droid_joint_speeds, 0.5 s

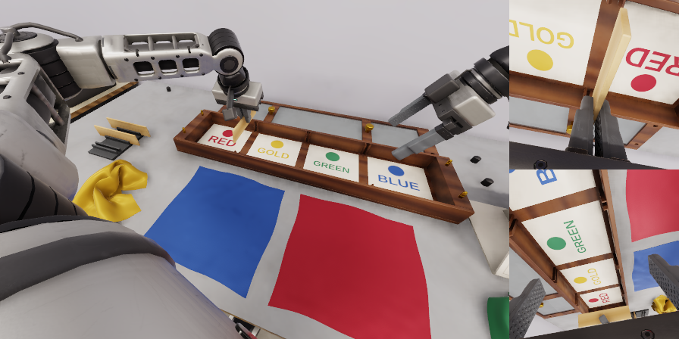R joints 97 14 -91 54 122 -80 -64, 551 -4 175, -11 48 -87, -97 -22 0, 110. L joints 95 68 -96 106 71 -74 55, 504 355 113, 41 11 -91, -25 97 0, 4. Torso joints 327. Base. Head 35 46. Camera 106 46 421, 57 40 -72, 57 -82 0

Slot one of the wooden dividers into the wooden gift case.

[-0.01, 0.00, 0.00, 0.01, 0.00, 0.01, 0.00, 0.00, -0.09, -0.03, -0.09, -0.02, -0.09, 0.14, 0.07, 1.00, 0.006, 0.000, 0.000, 0.000, 0.00, 0.00]
